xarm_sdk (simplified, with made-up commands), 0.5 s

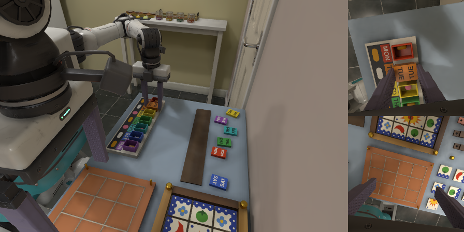R 318 -209 223, 0 0 -100, 0 -100 0, 128. L 310 292 40, 0 0 -100, 99 -11 0, 46. Base. Camera 474 -357 504, -9 78 -62, 99 14 3
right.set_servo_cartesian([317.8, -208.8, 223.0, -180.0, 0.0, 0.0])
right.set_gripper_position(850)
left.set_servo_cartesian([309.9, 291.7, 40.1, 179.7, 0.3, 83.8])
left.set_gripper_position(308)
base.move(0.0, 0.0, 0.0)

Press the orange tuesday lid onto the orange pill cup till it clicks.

right.set_servo_cartesian([317.6, -208.7, 223.8, -180.0, 0.0, 0.0])
left.set_servo_cartesian([309.2, 291.3, 39.8, 180.0, 0.3, 83.8])
left.set_gripper_position(394)
base.move(-0.2, 0.0, 0.0)
